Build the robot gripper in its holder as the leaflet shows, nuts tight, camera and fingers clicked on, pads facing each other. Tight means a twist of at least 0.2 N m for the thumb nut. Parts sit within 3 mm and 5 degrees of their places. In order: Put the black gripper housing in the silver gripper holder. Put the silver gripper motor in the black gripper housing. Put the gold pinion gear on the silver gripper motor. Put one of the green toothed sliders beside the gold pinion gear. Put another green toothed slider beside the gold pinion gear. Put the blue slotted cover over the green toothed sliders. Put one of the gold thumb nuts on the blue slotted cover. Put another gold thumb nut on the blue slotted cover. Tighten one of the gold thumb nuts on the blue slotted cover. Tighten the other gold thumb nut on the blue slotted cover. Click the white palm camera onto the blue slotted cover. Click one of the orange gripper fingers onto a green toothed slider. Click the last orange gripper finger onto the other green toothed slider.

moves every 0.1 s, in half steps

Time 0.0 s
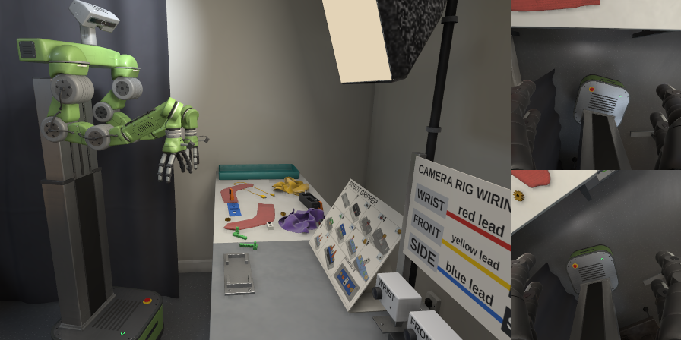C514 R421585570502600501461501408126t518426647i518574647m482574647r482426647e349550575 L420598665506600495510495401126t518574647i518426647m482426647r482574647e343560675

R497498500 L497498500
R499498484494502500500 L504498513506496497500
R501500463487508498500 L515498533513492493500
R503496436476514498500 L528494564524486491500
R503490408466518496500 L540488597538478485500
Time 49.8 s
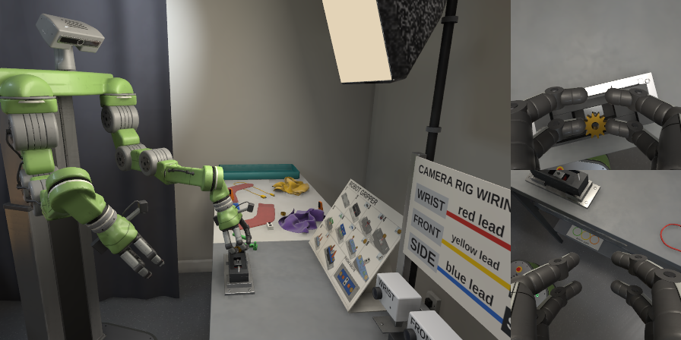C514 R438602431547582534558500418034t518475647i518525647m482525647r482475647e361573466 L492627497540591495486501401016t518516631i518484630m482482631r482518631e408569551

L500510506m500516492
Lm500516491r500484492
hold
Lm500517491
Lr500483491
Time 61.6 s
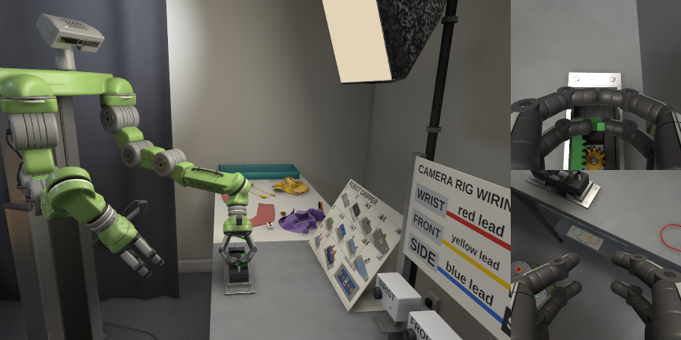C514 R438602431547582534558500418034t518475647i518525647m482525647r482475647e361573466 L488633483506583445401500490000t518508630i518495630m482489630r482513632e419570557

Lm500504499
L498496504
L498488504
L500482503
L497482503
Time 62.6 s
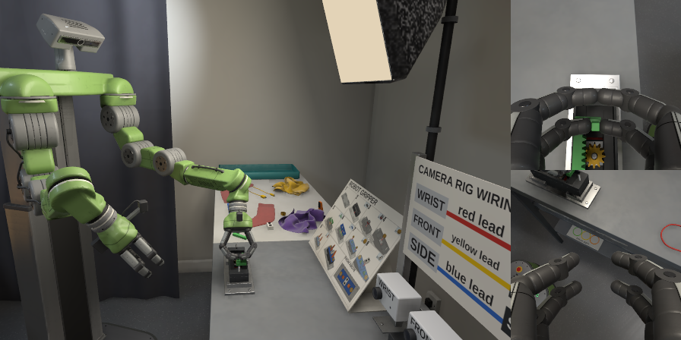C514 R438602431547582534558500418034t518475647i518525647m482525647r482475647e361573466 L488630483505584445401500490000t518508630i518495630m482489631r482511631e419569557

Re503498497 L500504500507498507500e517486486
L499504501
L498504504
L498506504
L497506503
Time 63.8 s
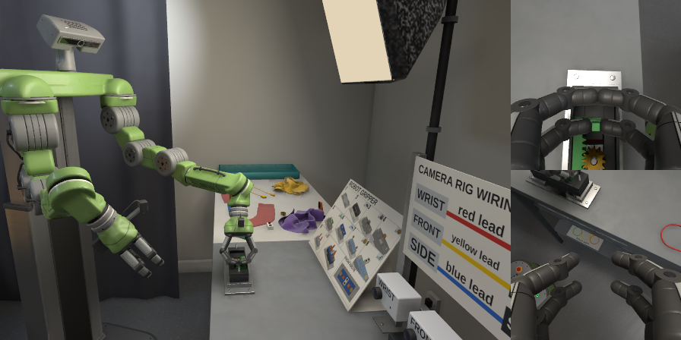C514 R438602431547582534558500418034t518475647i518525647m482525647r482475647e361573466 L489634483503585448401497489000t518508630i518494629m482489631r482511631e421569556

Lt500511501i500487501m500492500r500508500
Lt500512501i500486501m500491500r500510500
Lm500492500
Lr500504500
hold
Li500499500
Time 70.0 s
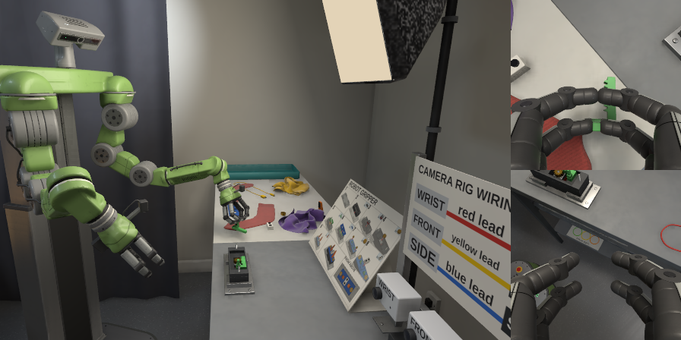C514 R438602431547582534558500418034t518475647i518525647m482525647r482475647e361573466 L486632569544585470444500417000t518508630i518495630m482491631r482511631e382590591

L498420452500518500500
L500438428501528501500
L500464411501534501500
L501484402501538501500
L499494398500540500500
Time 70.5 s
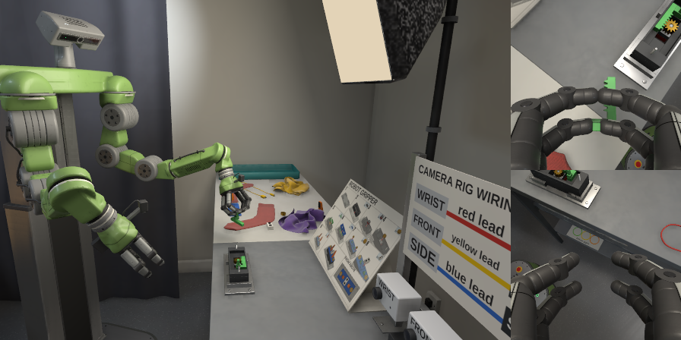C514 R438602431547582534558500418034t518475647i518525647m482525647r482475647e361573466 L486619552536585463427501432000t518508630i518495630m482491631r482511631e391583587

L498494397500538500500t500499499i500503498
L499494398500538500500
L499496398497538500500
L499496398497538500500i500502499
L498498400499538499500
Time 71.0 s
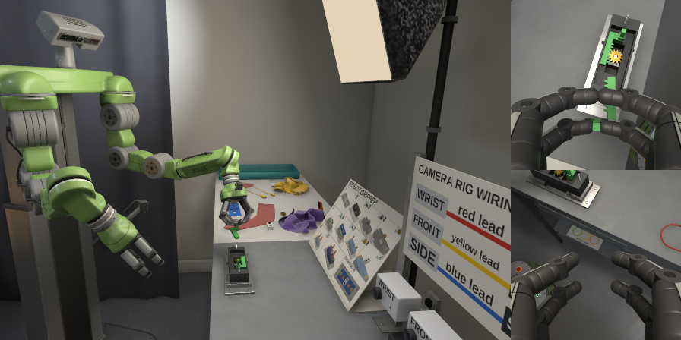C514 R438602431547582534558500418034t518475647i518525647m482525647r482475647e361573466 L486618520518586452406501466000t518508630i518495630m482491631r482511631e403578577

L499504407499536499500
L500516419499532499500
L500530453497518497500
L497540486497506497500
L497530503
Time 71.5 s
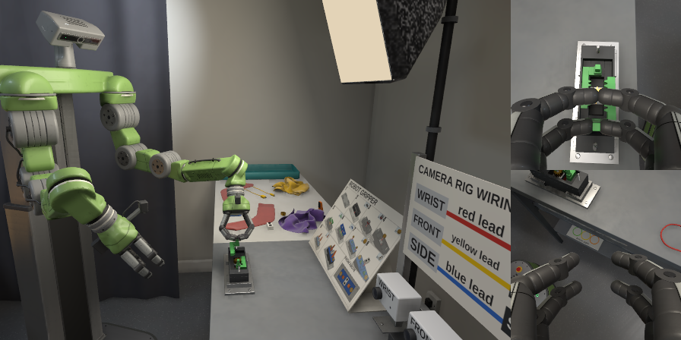C514 R438602431547582534558500418034t518475647i518525647m482525647r482475647e361573466 L487623503508585449401501487000t518508630i518495630m482491631r482511631e411575568

L498510504
hold
hold
L500512503494500503500
L500524506487502504500
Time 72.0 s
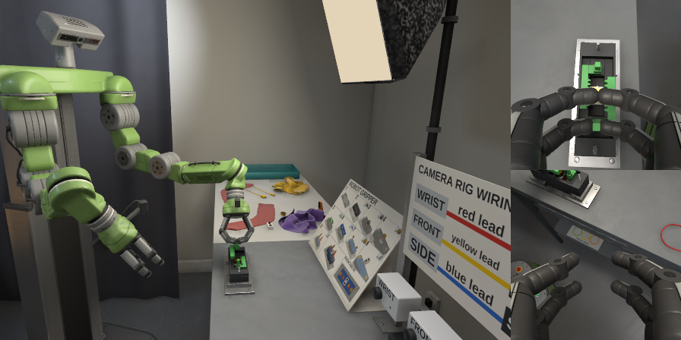C514 R438602431547582534558500418034t518475647i518525647m482525647r482475647e361573466 L486627503507584447401501488000t518508630i518495630m482491631r482511631e411576569

L500522506490502504500
L498514504494500503500
L499508501
L497508503
L497510503
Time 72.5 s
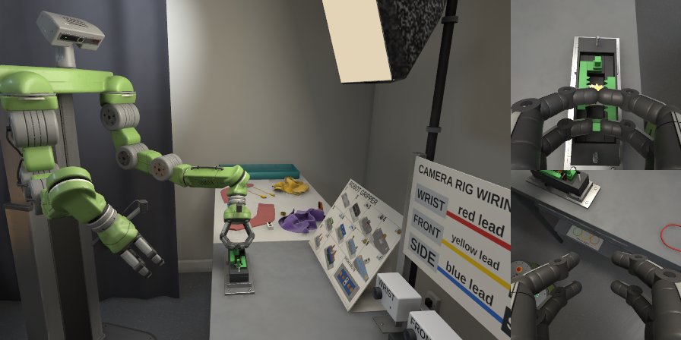C514 R438602431547582534558500418034t518475647i518525647m482525647r482475647e361573466 L487631503505582443401498488000t518508630i518495630m482491631r482511631e412578570

L497512503
L499508501
hold
hold
Lt500499499
Lt500503500i500497500m500500499r500499499
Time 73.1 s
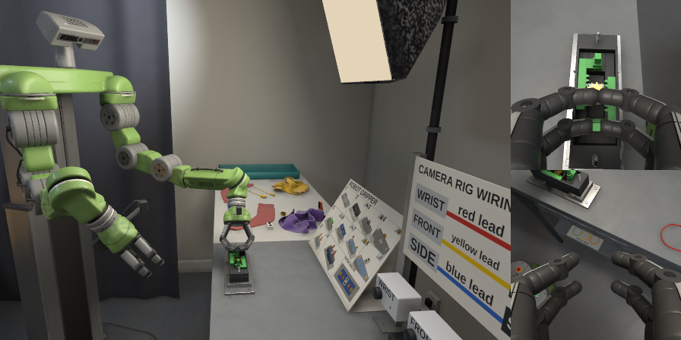C514 R438602431547582534558500418034t518475647i518525647m482525647r482475647e361573466 L487633503505582443401498488000t518508630i518495630m482491631r482511631e412579570

Lt500509502i500489501m500493500r500505500
Lt500512501i500484500m500489500r500509500
Lt500511501i500486500m500489500r500510500
Lt500506500r500507500
Lt500501499i500497500r500503500
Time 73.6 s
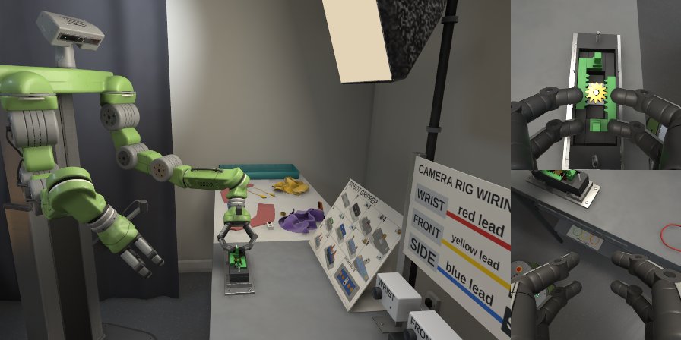C514 R438602431547582534558500418034t518475647i518525647m482525647r482475647e361573466 L487633503505582443401498488027t518522632i518479630m482479630r482521631e412579570

Lm500499500
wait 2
L500470503
L498442507t500503500i500497500m500497500r500503500
L497434531501500499500t500508500i500492500m500492500r500508500
L493444559504500499500t500509500i500491500m500492500r500509500
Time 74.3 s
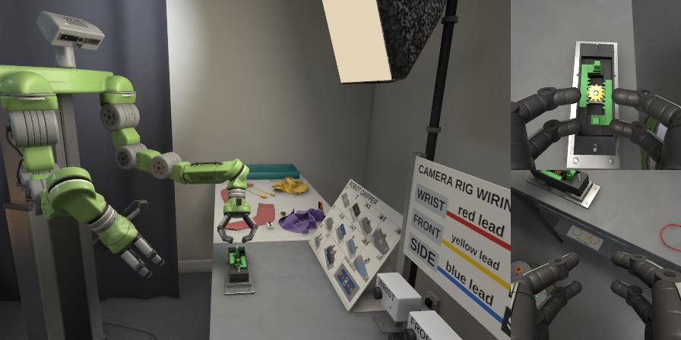C514 R438602431547582534558501419034t518475647i518525647m482525647r482475647e361573466 L486624505506582443401499488032t518524631i518476630m482476630r482524631e411576571

L491466586506498500500m500494500e487506532
L489492602506498500500i500497500r500503500
Re501494501 L491504609507500502500e490512524
L491504609507500502500
L491506609506500500500
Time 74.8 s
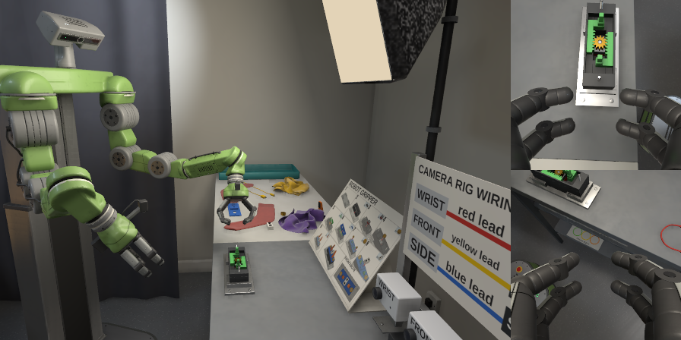C514 R438602431547582534558500419034t518475647i518525647m482525647r482475647e361572466 L484620531507585448401500487044t518530630i518470631m482470630r482530631e405579582

L489506610506500500500
L489504610507498502500
L488504609507498502500
L491504609507500502500
L491506609507500502500
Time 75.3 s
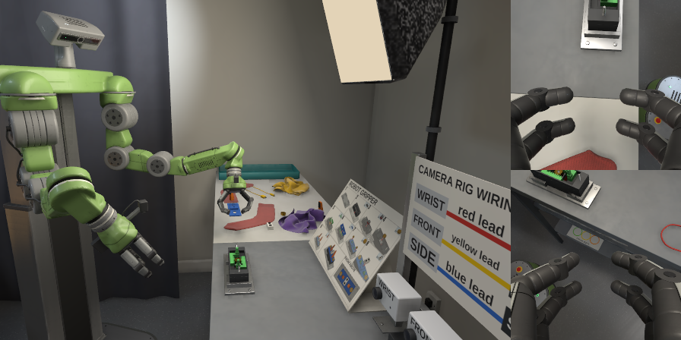C514 R438602431547582534558500419034t518475647i518525647m482525647r482475647e361572466 L481621560508587452401501486044t518530631i518470631m482470630r482530631e400580591

L491506609507500502500
L489504610507500502500
L489504607507500502500
L489504607507500502500
L489504607507500502500
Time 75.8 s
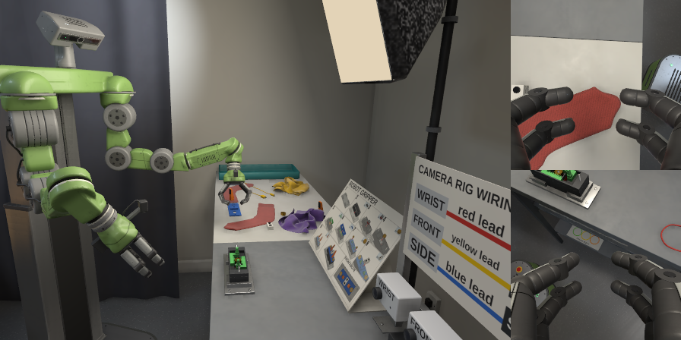C514 R438602431547582534558500419034t518475647i518525647m482525647r482475647e361572466 L479623587507590457401501485044t518530631i518470631m482470630r482530631e399578600

L491504609
L489504607504500502500
L489502607507498502500
L491502606e516494540
L489504604506500500500e517494544
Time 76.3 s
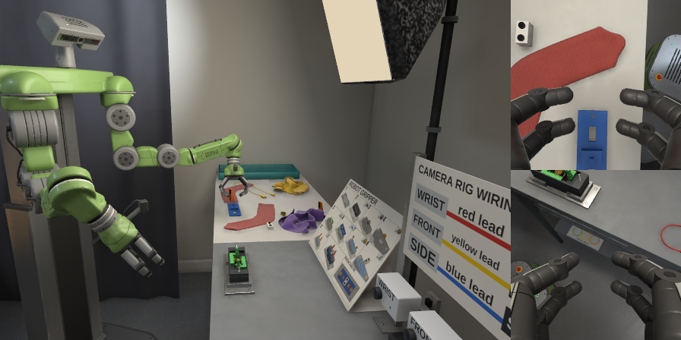C514 R438602431547582534558500418034t518475647i518525647m482525647r482475647e361573466 L476624619507592461401501485044t518530631i518470631m482470630r482530631e402575611

Re501500499 L489508602507500502500e519496546
L491512592
L493528559
L495538527503500500500
L497528506
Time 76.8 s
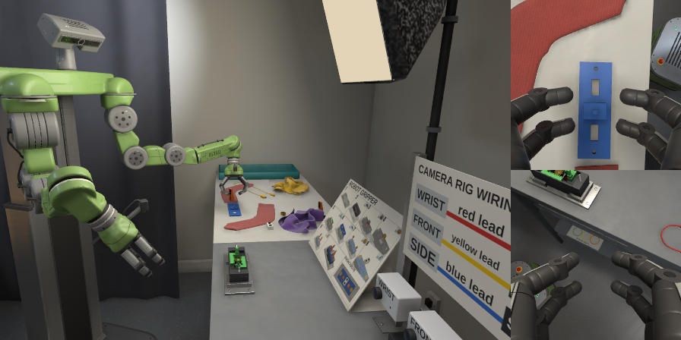C514 R438602431547582534558500419034t518475647i518525647m482525647r482475647e361573466 L474630638505593463401500485044t518530631i518470631m482470630r482530631e406576620

hold
hold
hold
hold
hold
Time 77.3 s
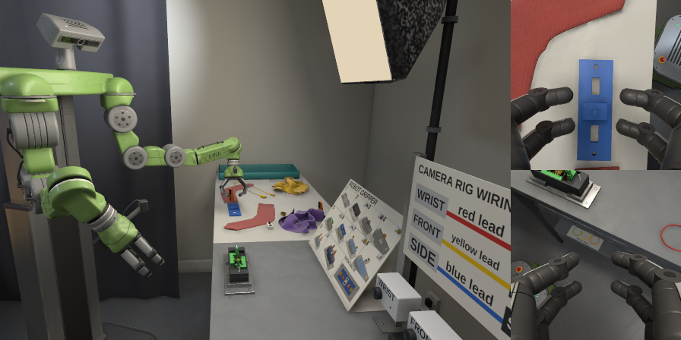C514 R438602431547582534558500419034t518475647i518525647m482525647r482475647e361573466 L474631638506593464401500485044t518530631i518470631m482470630r482530631e405577620

L499526499
L499552499
L499560499
L499556499
L497544497
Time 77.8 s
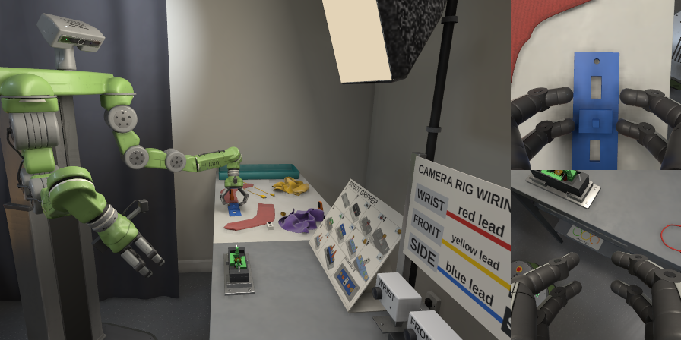C514 R438602431547582534558500419034t518475647i518525647m482525647r482475647e361573466 L474645638505593463401499485044t518530631i518470631m482470630r482530631e406582620

L499526499
L497510500
L497502500t500495500i500503500m500503500r500497500
Lt500493500i500505500m500505500r500495500
hold
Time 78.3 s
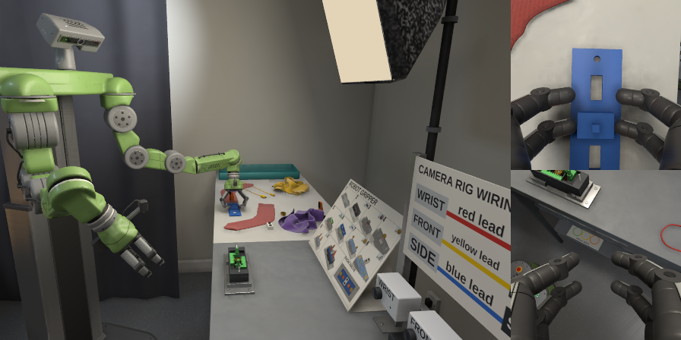C514 R438602431547582534558500418034t518475647i518525647m482525647r482475647e361573466 L474647638506593464401500485036t518525631i518473630m482473630r482527630e406584620

Li500505500m500505500r500495500
Lt500501499i500503499m500503499r500497499
Lt500498498i500507497m500508497r500491497
Lt500494497i500512494m500514494r500486494
Lt500493497i500512494m500515493r500484493
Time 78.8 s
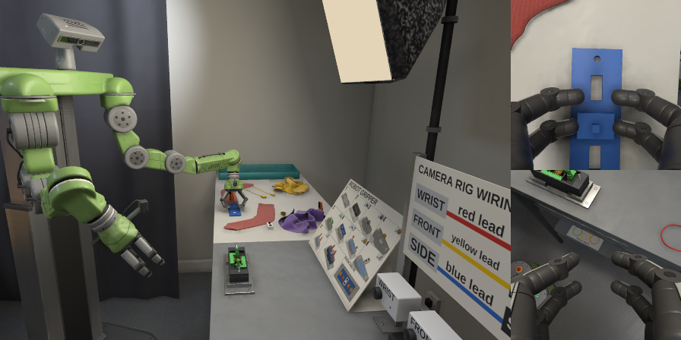C514 R438602431547582534558500419034t518475647i518525647m482525647r482475647e361573466 L474647638506593464401500485021t518520628i518484627m482475630r482526630e405584620

Lt500496498i500507497m500514494r500486494
Lt500501500i500500501m500512496r500488496
Lt500505503i500489506m500502501r500497501
L497494500t500505504m500503502r500497502
L499470499r500496502
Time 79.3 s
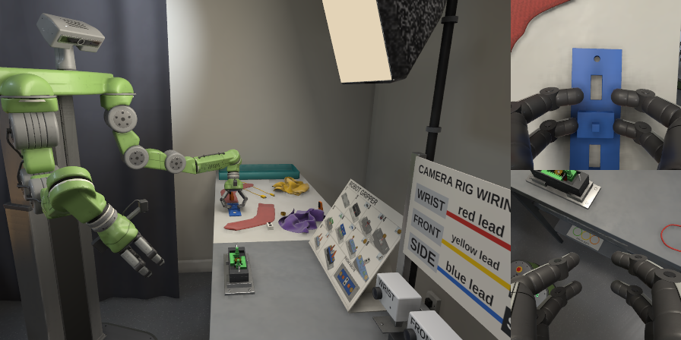C514 R438602431547582534558500419034t518475647i518525647m482525647r482475647e361573466 L474646638505593464401500485027t518522630i518479630m482474632r482526632e405584620

L499442496r500495500
L500414486m500505499r500494499
L499404470m500506498r500494498e499464487
L503418442r500493498
L506440417500500503500m500507497r500493497
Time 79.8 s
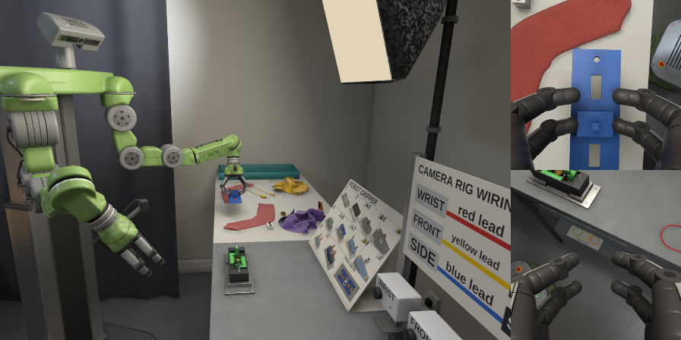C514 R438602431547582533558500419034t518475647i518525647m482525647r482475647e361572467 L475627631506593464401501485030t518523631i518477630m482474632r482526633e404576616

L506466400500500506500r500492497
L508484390m500508496r500492496
L508494387498500504500
L508496390m500509496r500491496
L507496391r500491496e499506459
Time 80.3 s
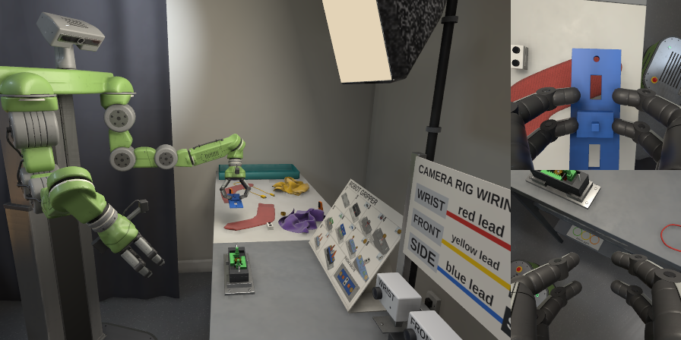C514 R438602431547582534558500419034t518475647i518525647m482525647r482475647e361572467 L478622599503594465401497484030t518523631i518477630m482474631r482525632e402575604

L505496390499500501500m500510496e499508459
L508496390r500490495e504504460
Re501498499 L508494390500500500500m500511495e509502461
Re501496499 L507494391500502500500e509502461
L507496391m500512495r500490495
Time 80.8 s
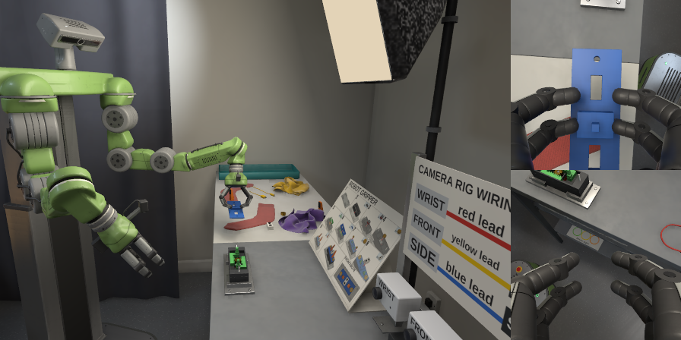C514 R438602431547582534558500418034t518475647i518525647m482525647r482475647e361572467 L480622572502594466401497485030t518523631i518477630m482475631r482525631e403576593

L507496391r500489495
L508496393
L508496393m500512495r500488495
L507494391m500513495
L507494391500502497500r500487495
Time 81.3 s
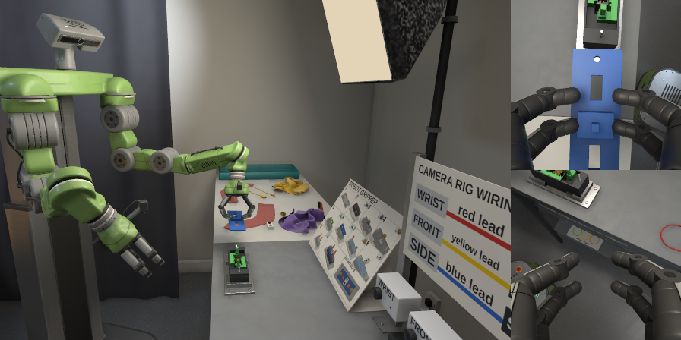C514 R438602431547582534558500418034t518475647i518525647m482525647r482475647e361572467 L483621539502594466401496486030t518523631i518477630m482475631r482525631e408574581

L508496393
L508496393m500514494
L508494393497502497500r500486495
L508494393496502496500m500515494
L506496394497502494500
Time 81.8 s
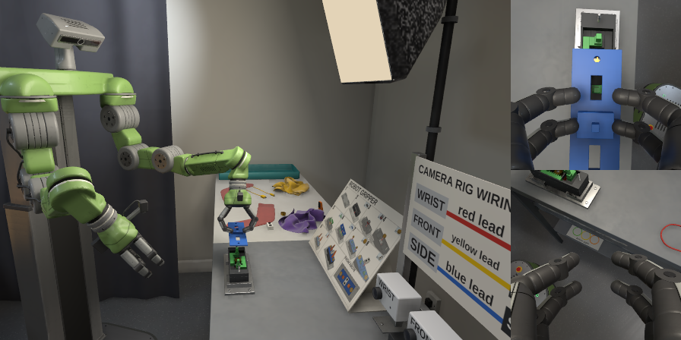C514 R438602431547582534558500418034t518475647i518525647m482525647r482475647e361572467 L486620509502594465401498488030t518523631i518477630m482475631r482525631e415569567

L506502400r500485495
L506510411496500496500m500515494
L504528446m500516494
L502542482r500484494
L500530503
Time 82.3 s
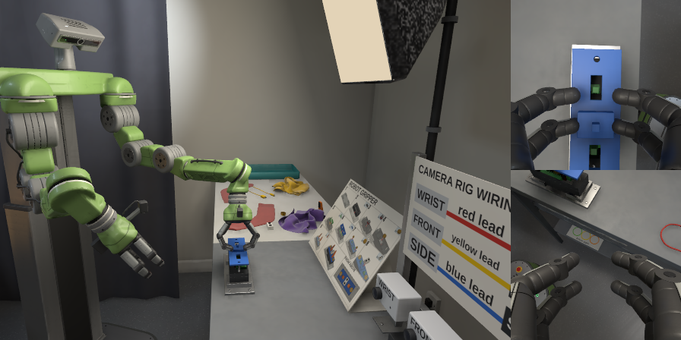C514 R438602431547582534558500418034t518475647i518525647m482525647r482475647e361572467 L487627492503593464401499488030t518523631i518477630m482475631r482525631e419566556

Lm500516493r500483493
L500498506m500517493
hold
hold
L498504504r500482492
